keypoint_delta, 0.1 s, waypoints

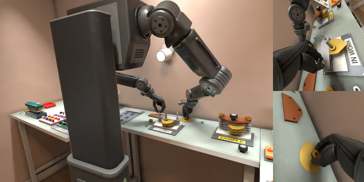R 293 410 1009, 0 100 0, -2 0 100, 26, tips 12 20 105, 20 58 106, 5 59 105, -8 34 55, -18 33 50. L 115 338 969, 0 100 0, -99 0 11, 7, tips 13 -30 104, 20 -49 105, 6 -50 105, -9 -36 47, -18 -35 43. Base. Camera 425, -2 20 98, 100 8 0

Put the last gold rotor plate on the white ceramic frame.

R501501500500500511499500488t500506500i500492500m500493500r500500500l500499499 L500521500507499499494499501t501489496i499506498m500505498r500501500l501501501 B500500500
